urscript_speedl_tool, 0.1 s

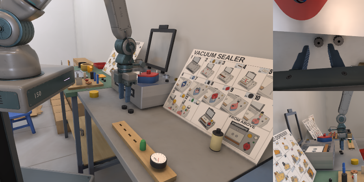R -44 285 739, -1 100 0, 61 1 -79, 39. Camera 337, 1 32 95, 100 -3 0

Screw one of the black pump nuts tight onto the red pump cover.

speedl(in_tool([-0.009, -0.003, 0.020, 0.00, 0.00, 0.00]), a=5)
rq_move(165)
